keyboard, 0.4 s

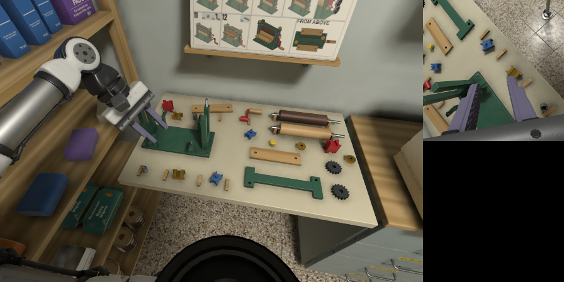R -140 393 364, 53 84 -7, -58 30 -75, 36. Base. Head 10 50. Camera 605, 0 76 65, 100 0 0

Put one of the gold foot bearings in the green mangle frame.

> a1 f43 s1 k8 q13 l7
